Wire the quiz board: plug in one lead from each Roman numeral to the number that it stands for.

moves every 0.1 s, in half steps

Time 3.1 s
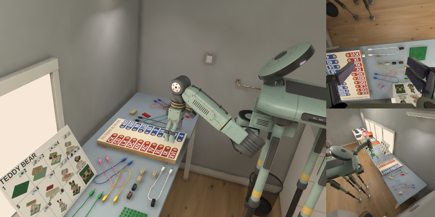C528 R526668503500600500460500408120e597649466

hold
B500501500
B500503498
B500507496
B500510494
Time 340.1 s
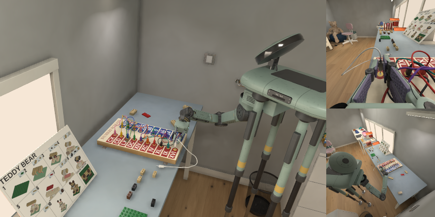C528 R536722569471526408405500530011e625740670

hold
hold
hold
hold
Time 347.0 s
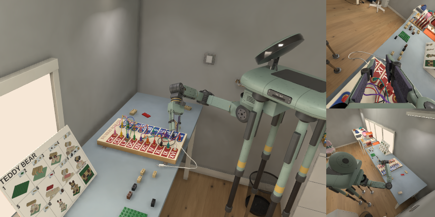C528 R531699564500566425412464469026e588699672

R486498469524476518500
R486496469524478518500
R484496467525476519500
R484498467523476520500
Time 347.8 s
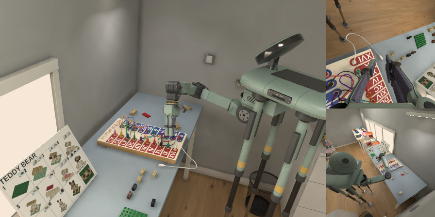C528 R525698551501588453441463428026e569677653

R486498469524478518500
R488498468524476518500
R488500468522476518500
R487506466523474520500
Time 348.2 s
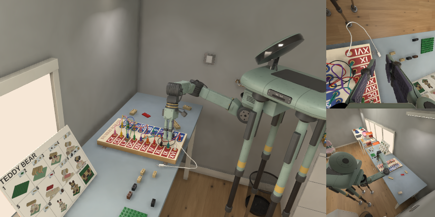C528 R522698544496595469460470413026e563668641

R485516467525476519500
R489536470524476518500
R489558472524476518500
R492574475522476518500
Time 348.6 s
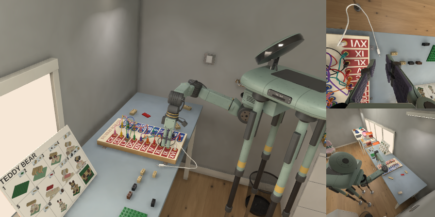C528 R519707538487598486480483404026e560664630

R495582478523476520500
R498580486522478518500
R499574490522478516500
R501558496516484512500
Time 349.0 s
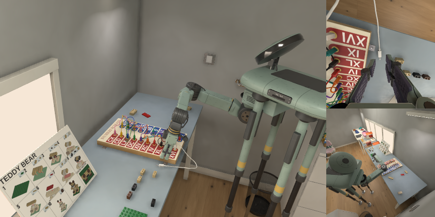C528 R519723534477597499497498400026e557666623

R502538499508492506500
R500522500
R500512500
hold
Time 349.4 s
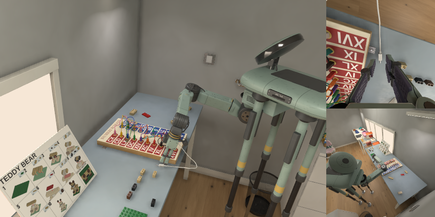C528 R519728535475597500499500400026e556668622

hold
R501524497499500503493
R503546497499498503500
R502548499
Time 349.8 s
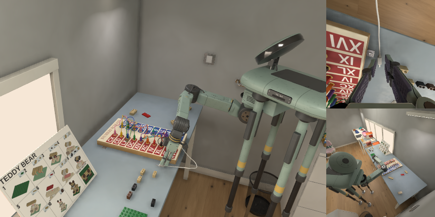C528 R520734534474597500500499400019e556670622

R500536500
R500522500
R500512500
R500504500
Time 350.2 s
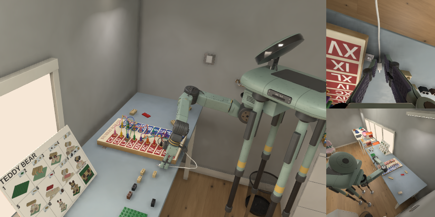C528 R519738534474597499500499400019e556673623

hold
R500502500500500500481
hold
hold
hold
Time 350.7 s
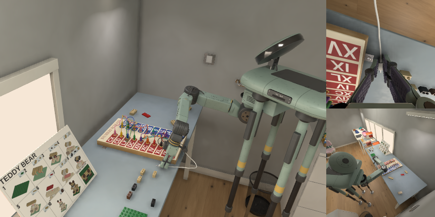C528 R519738534474597499500499400012e556673623

hold
hold
hold
hold
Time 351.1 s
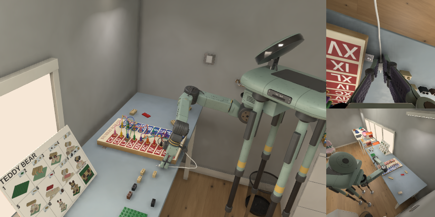C528 R519738534474597499500499400011e556673623

R500492500
R500480500
R498460501500506494500e501490496
R497440505500514485500
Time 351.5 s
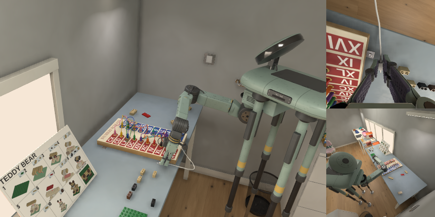C528 R519732535477597500497499400011e556671622

R495424512500522479500
R493416519498526473500
R494412527495528472500
R493412538495528472500
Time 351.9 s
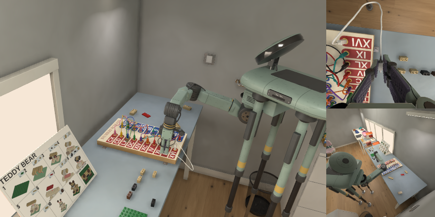C528 R518714539495600500478499402011e557666621

R491414545493528471500
R490426549491526471500
R491442553492526473500e508486520
R491462553490528474500e513480527
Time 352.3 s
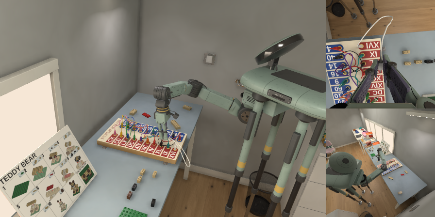C528 R516700550515599493459499409011e559662624

R490478555487530473500e513490536
R490492555486528475500e508514539
R492500555486528475500e507528542
R494504554484528476500e510532547
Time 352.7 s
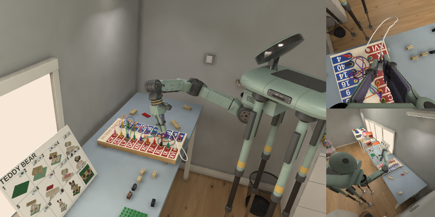C528 R515698561530593478441500419011e561663633

R494502554482526476500e512528546
R493502557480528477500
R492502555481528479500
R494504554479526481500
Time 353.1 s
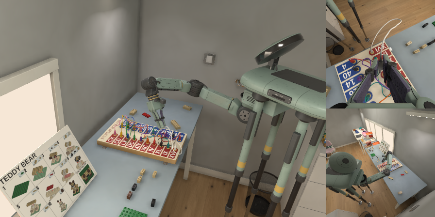C528 R513698573537583458426499433011e564669643

R496504554478526482500
R496504556478528482500
R494504556476528482500
R496504556476528484500
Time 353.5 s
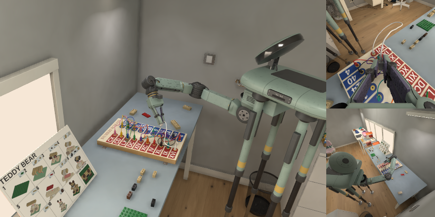C528 R512699585536569437414499450011e570678655

R496504554475528487500
R496504554473528487500
R498510553473526487500
R499522551474526489500
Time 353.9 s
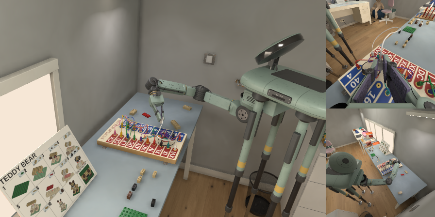C528 R512701596527552419405500468011e579688665

R500536542472528492500
R500554534471528494500
R500570525471528494500
R501576516474526496500
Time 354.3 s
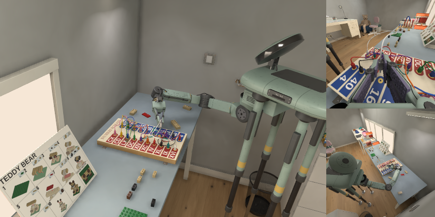C528 R512713603511533406401500488011e592706673

R502564508480518498500
R503546503489510499500
R501528502496504499500
R500516500
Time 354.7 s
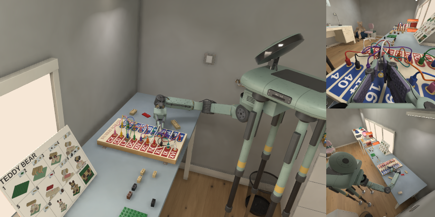C528 R512722603504525403400500495011e599718673

R500506500
hold
hold
hold
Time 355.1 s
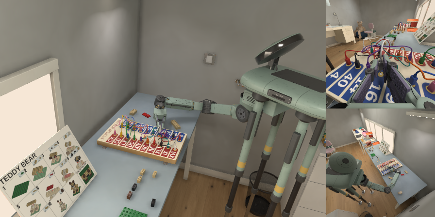C528 R512722603505525403400500495011e599718673

hold
hold
R499504498
R499508498
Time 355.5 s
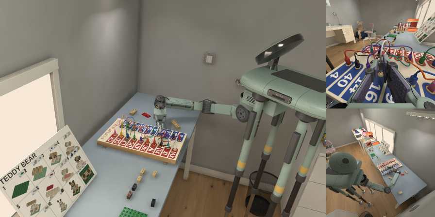C528 R512723603505525403400500495011e599718673

R499510498
R500512500
R500512500
R500512500
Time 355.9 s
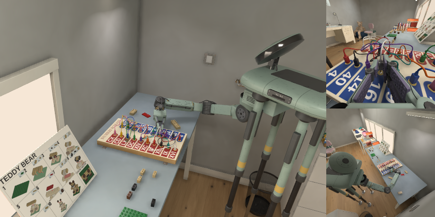C528 R512725603504525403400499495011e599719672

R500514500502500499500
R502514499
R501516497504500499500
R501518497506500498500
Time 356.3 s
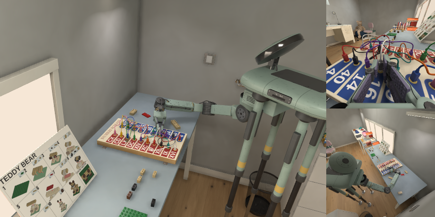C528 R512727603504526403400499496011e599720672

R501518497
R501522497506500498500
R501524497
R501526497508498500500
